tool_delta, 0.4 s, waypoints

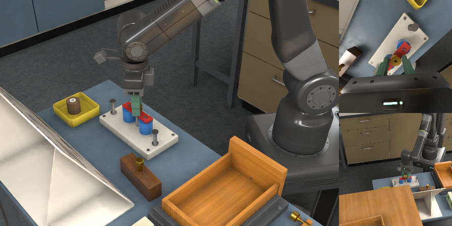R -77 702 916, 0 100 0, 4 0 100, 35. Camera 1641, 1 62 78, 100 -1 0

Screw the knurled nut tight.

R500500500500500500480
